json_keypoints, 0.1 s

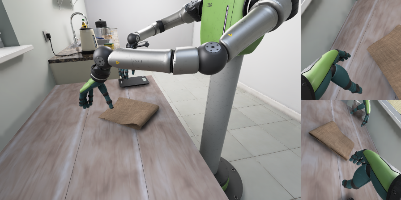R 478 -279 137, 0 0 -100, 72 69 0, 66, tips 15 6 124, 21 87 126, 4 87 125, -12 88 122, -28 90 109. L 695 40 142, -7 8 -99, -68 72 11, 96, tips 15 12 123, 21 -106 124, 4 -106 125, -12 -107 122, -28 -103 103. Camera 705 669 472, -31 -83 -47, -93 37 -4
{"right": {"points": [478.6, -279.1, 257.3, 447.0, -308.6, 137.3, 509.2, -249.0, 137.2], "thumb": [15.0, 6.1, 124.2], "index": [21.1, 87.2, 125.7], "middle": [4.2, 87.4, 125.2], "ring": [-12.5, 87.9, 121.7], "little": [-27.6, 89.7, 109.0]}, "left": {"points": [703.7, 30.4, 261.6, 655.5, 82.3, 148.7, 734.4, -1.7, 135.9], "thumb": [15.5, 12.2, 122.6], "index": [21.3, -106.1, 124.0], "middle": [4.1, -106.4, 125.1], "ring": [-12.4, -106.9, 121.6], "little": [-27.8, -103.3, 102.8]}}

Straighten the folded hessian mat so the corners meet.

{"done": true}
